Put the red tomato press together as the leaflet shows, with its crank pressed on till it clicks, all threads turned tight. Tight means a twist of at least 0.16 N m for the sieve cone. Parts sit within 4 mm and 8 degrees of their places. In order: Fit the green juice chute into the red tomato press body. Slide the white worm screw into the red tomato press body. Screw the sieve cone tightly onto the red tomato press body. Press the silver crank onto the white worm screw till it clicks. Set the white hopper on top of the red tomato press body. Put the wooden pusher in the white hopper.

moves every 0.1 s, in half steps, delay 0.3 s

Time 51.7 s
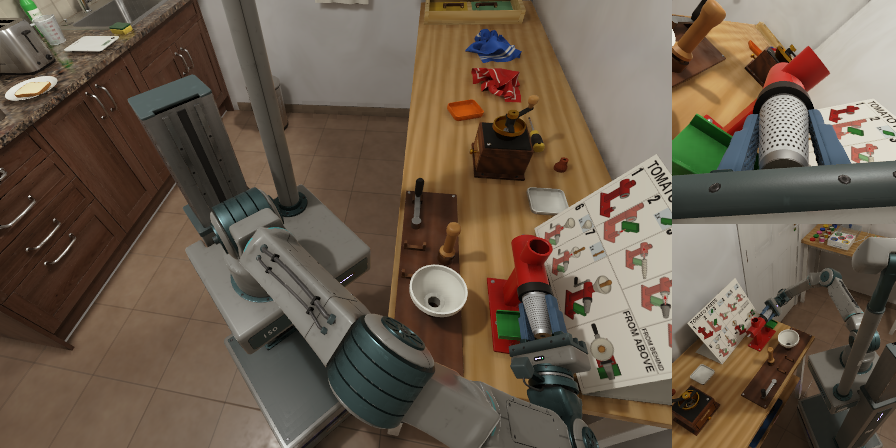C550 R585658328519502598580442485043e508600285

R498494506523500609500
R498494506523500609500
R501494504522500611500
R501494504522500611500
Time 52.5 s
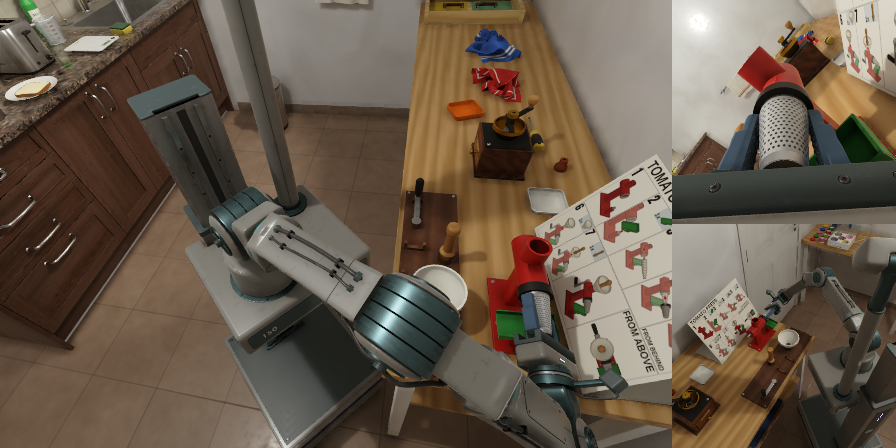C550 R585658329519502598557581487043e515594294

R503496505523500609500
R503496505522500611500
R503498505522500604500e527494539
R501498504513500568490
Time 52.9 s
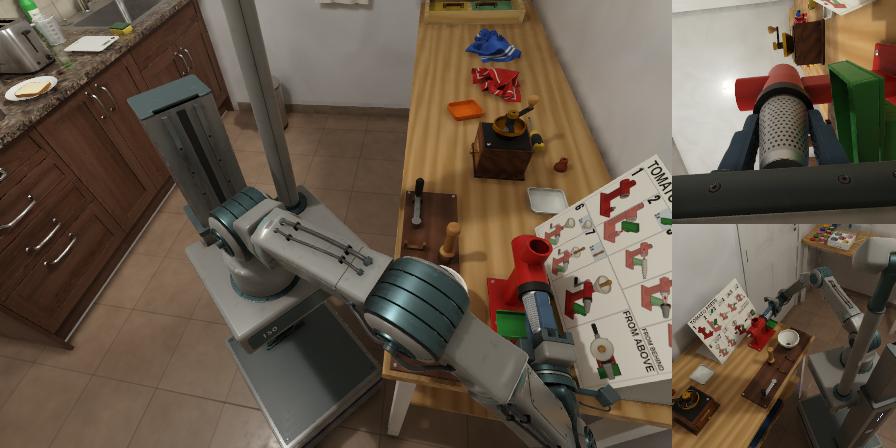C550 R585657329519502598479598502043e518593298

R500498506506500525490
R500498506503500505490
hold
R500498506501500503500
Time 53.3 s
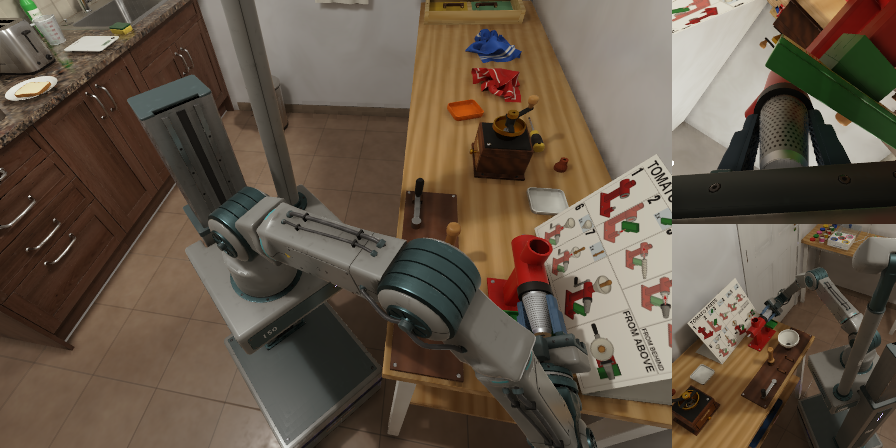C550 R585657328519502598429569512043e522592303

hold
hold
R500498506501500503511
hold
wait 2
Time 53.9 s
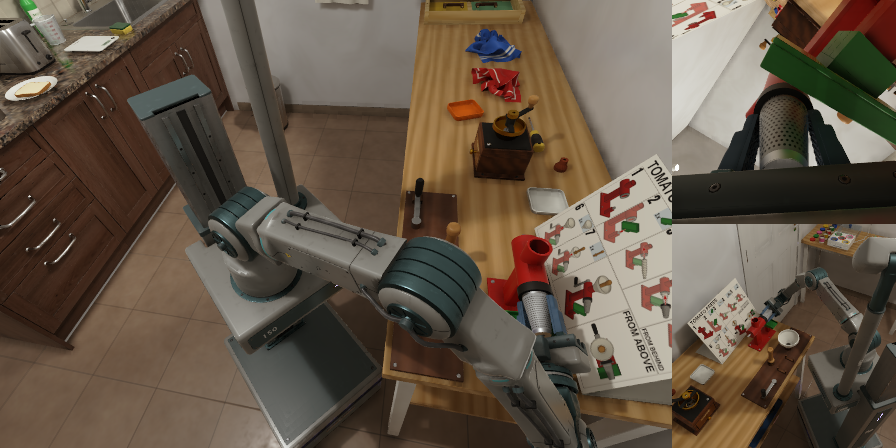C550 R585657328519502598429569512043e522592303

hold
hold
Re509500511
hold
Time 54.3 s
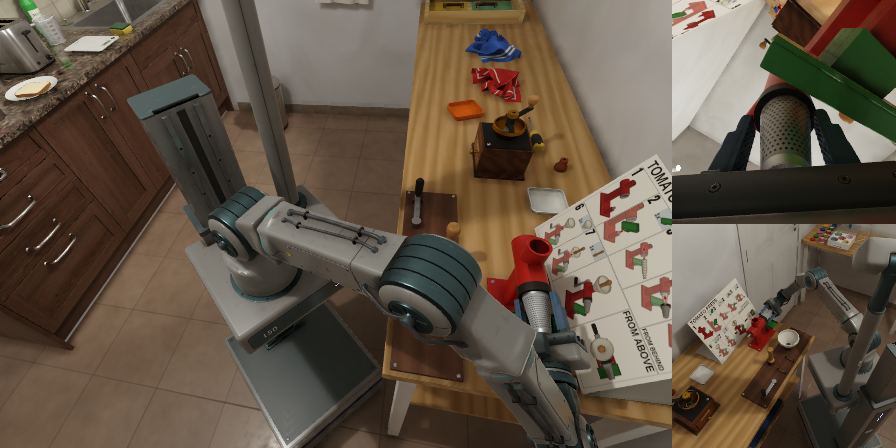C550 R585657329519502598428568513054e522592303

hold
hold
hold
R484484492
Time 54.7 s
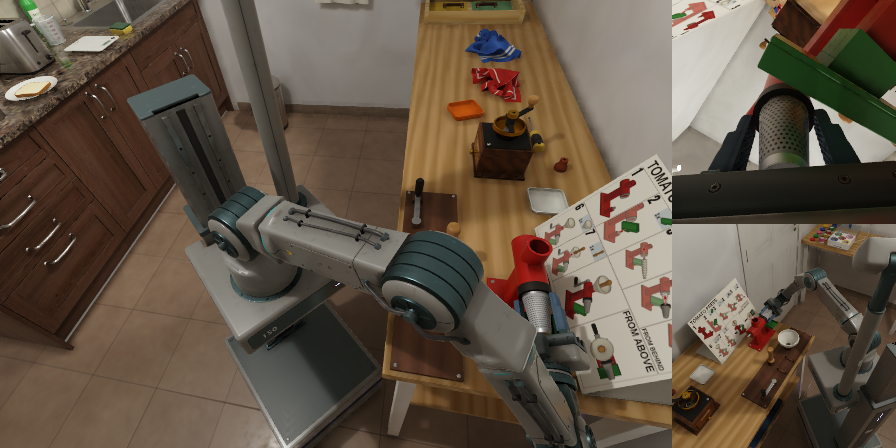C550 R585657329519502598428568513054e523592304

R467468485501500498492
R458458493492498491500
R463460511485496482500
R470466528478494476500
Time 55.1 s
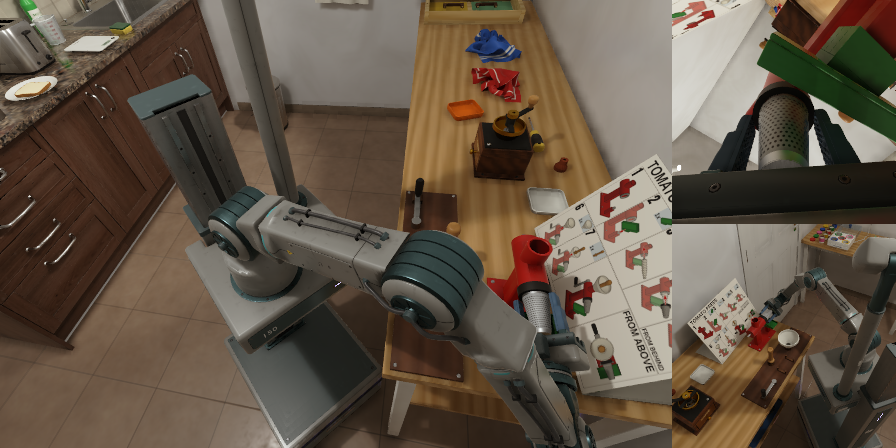C550 R582654328519501598428569513047e521588304

R477472537477494473500
R481476540476494471500
R482476541474492470500
R481476540474492470500
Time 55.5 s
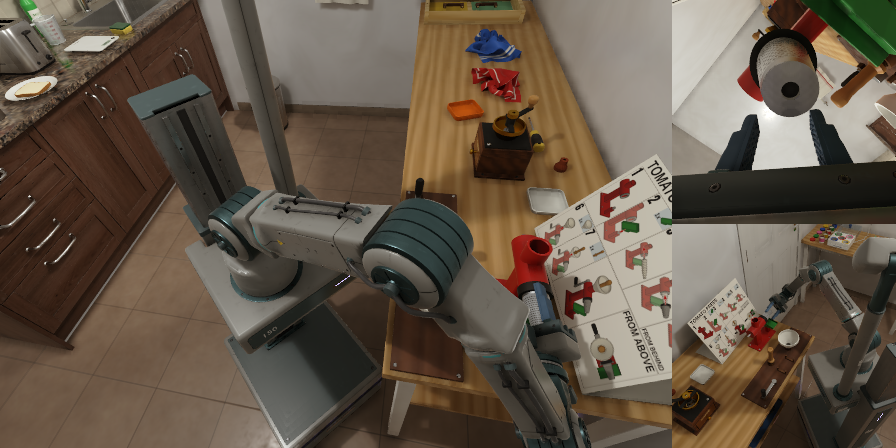C550 R575647331517511598438579502046e516574308

R482478541476492471500
R482482541476492471500
R481486540475490473500
R479490544475488473500
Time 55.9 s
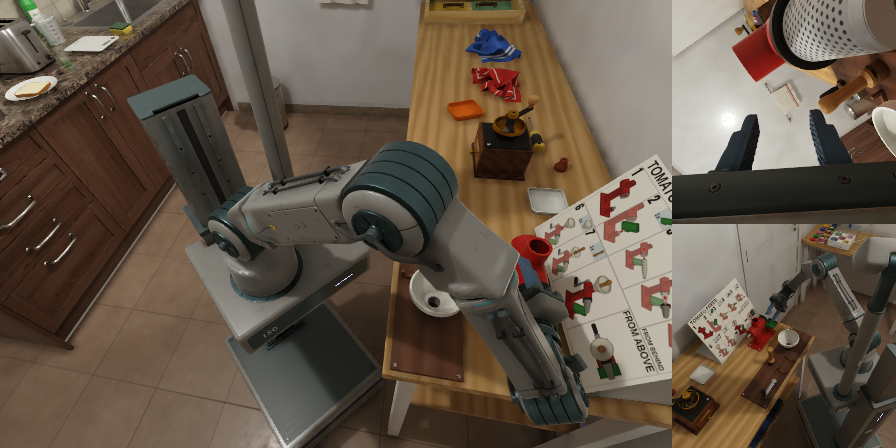C550 R572642340516525595457589484046e510561316

R479492544475488473500
R479496544475486473500
R479500546475486473500
R479504546477484475500
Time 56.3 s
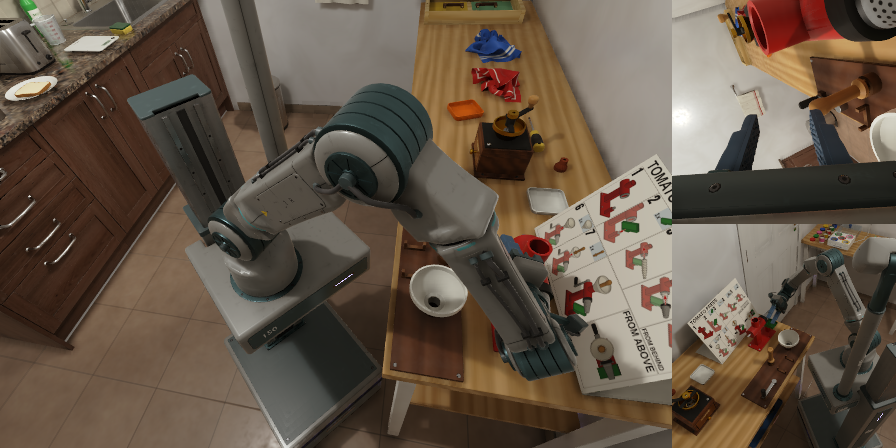C550 R568639349515539591479591465046e504551325

R479504546477484475500
R479504546477482475500
R477504545476480477500
R477504545476480477500
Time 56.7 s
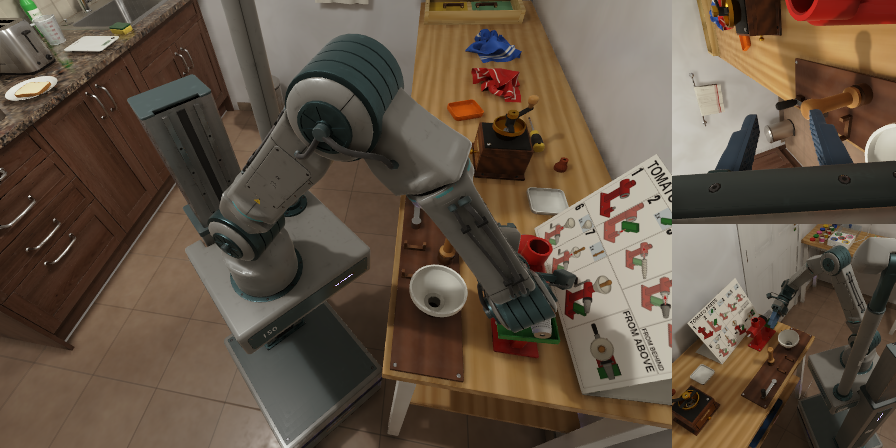C550 R563639359514552584501585448046e498544333

R477504545476480477500
R477504545477478480500
R479504544477476480500
R479506544477476480500
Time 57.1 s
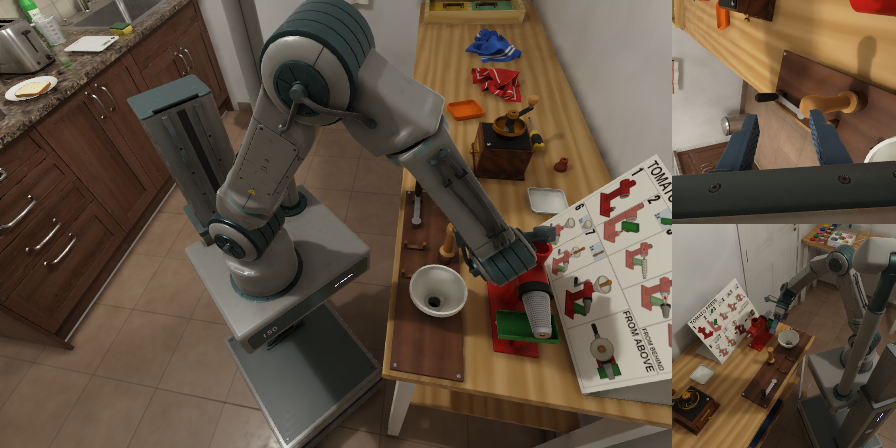C550 R558640370513565575527570434046e491538341

R477508543477474482500
R479514539478474482500
R481520538478474482500
R482524534478472484500
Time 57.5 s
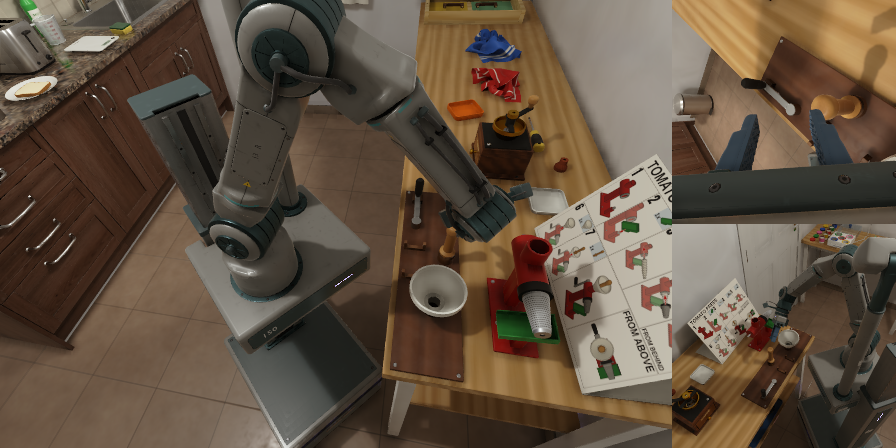C550 R554641378511574566546555430046e485534347

R481528532479470487500
R482534530478470489500
R484538529478470489500
R484540529480470489500
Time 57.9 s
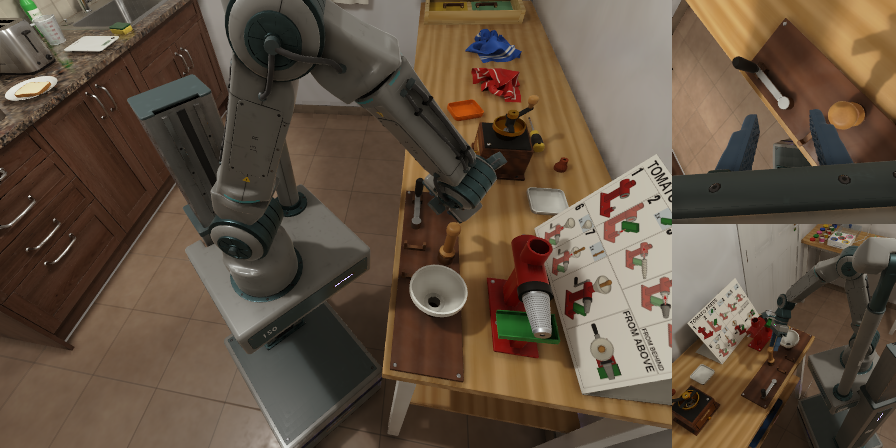C550 R550645386508583555566537435046e484533352

R485542527480470489500
R486542525480470489500
R486540525478470489500
R486542525478468491500
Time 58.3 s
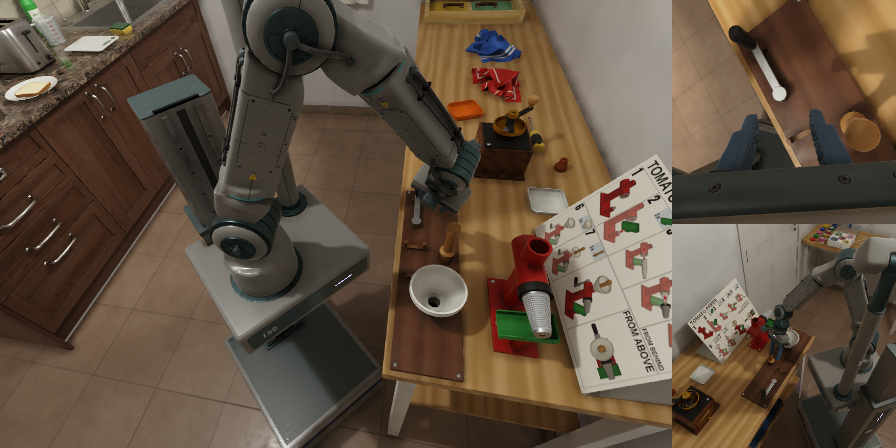C550 R547654392504590543582521447046e488535356

R486542525480468491500
R487546525480470489500
R490548524482476490500
R493546521489484494500
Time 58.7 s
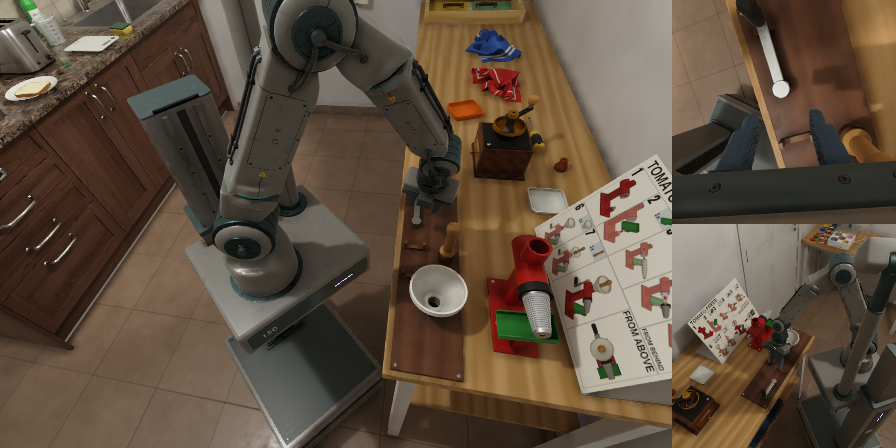C550 R544663398502596529594508466046e493537363

R498540512
R501524504
R499508502500500500500
hold
